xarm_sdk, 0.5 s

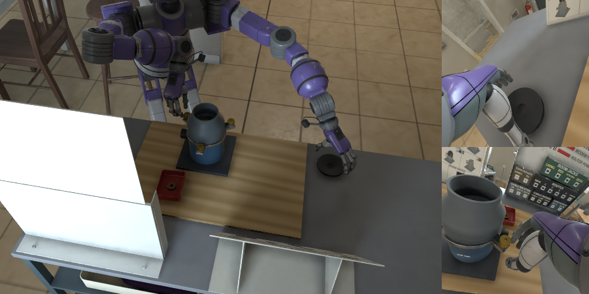R 391 -73 157, 14 13 -98, 69 -72 0, 28, tips 16 26 124, 25 71 126, 6 67 125, -10 40 66. L 726 371 42, 0 -1 -100, -94 -35 0, 96, tips 15 21 117, 21 -115 119, 4 -115 120, -13 -116 116. Base. Camera 1389 -338 1148, -60 25 -76, 38 93 1
right.set_servo_cartesian([390.8, -72.9, 156.8, 180.0, -11.3, 43.6])
right.set_gripper_position(249)
right.move_thumb(15.6, 26.1, 124.2)
right.move_index(24.5, 71.1, 125.6)
right.move_middle(6.1, 67.3, 124.7)
right.move_ring(-10.3, 40.2, 65.5)
left.set_servo_cartesian([726.1, 370.9, 42.4, -179.9, -0.4, -69.5])
left.set_gripper_position(850)
left.move_thumb(15.2, 21.3, 117.4)
left.move_index(21.0, -114.9, 118.8)
left.move_middle(4.0, -115.2, 120.0)
left.move_ring(-12.8, -116.4, 115.9)
base.move(0.0, 0.0, 0.0)

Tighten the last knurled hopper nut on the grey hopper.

right.set_servo_cartesian([428.5, -75.0, 156.0, 180.1, -11.1, 43.6])
right.set_gripper_position(237)
right.move_thumb(15.2, 26.0, 124.0)
right.move_index(24.0, 67.0, 125.7)
right.move_middle(6.1, 68.3, 125.7)
right.move_ring(-10.3, 40.2, 64.9)
left.set_servo_cartesian([726.2, 371.4, 41.5, -179.9, -0.4, -69.5])
left.move_thumb(15.1, 21.6, 117.3)
left.move_index(21.0, -114.7, 118.4)
left.move_middle(4.0, -115.9, 120.0)
left.move_ring(-12.8, -116.3, 116.0)
base.move(-0.2, 0.0, 0.0)
